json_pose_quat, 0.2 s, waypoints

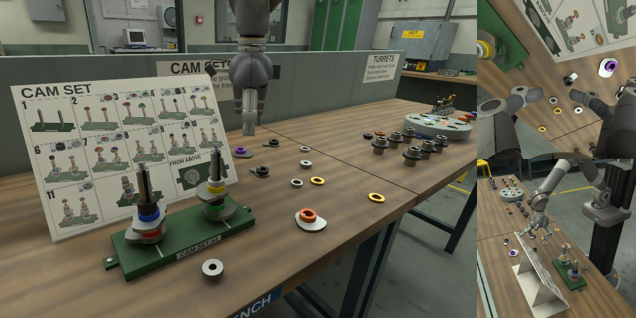R 637 72 154, 0 -1 -100, 70 -71 1, 44, tips 0 -35 158, 30 124 157, 0 33 161, -30 122 160. Camera 206 516 362, 65 -63 -43, -68 -73 3
{"arm": {"position": [0.637, 0.072, 0.154], "rotation": [0.006, 0.925, 0.381, 0.000], "gripper": 0.044, "thumb": [0.000, -0.035, 0.158], "index": [0.030, 0.124, 0.157], "middle": [0.000, 0.033, 0.161], "ring": [-0.030, 0.122, 0.160]}}

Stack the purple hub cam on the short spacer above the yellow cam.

{"arm": {"position": [0.658, 0.037, 0.134], "rotation": [0.005, 0.842, 0.539, 0.004], "gripper": 0.045, "thumb": [0.000, -0.034, 0.159], "middle": [0.000, 0.033, 0.160], "ring": [-0.030, 0.125, 0.156]}}
